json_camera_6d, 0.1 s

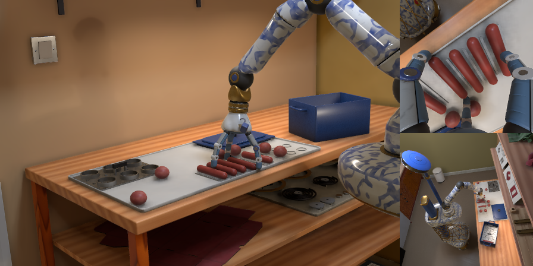R 101 85 1579, -8 99 14, -94 -13 33, 139, tips 0 -79 147, 66 38 147, -67 39 147. Base. Camera 505, -4 -97 -25
{"arm": {"position": [0.101, 0.085, 1.579], "rotation": [-0.340, 0.102, -0.935, -0.937, -0.125, 0.327], "gripper": 0.139, "thumb": [0.000, -0.079, 0.147], "index": [0.066, 0.038, 0.147], "middle": [-0.067, 0.039, 0.147]}, "base": [0.000, 0.000, 0.000]}

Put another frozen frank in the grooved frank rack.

{"arm": {"position": [0.100, 0.085, 1.578], "rotation": [-0.340, 0.102, -0.935, -0.937, -0.125, 0.327], "gripper": 0.125, "thumb": [0.000, -0.072, 0.149], "index": [0.058, 0.033, 0.150], "middle": [-0.058, 0.033, 0.150]}, "base": [0.000, 0.000, 0.000]}
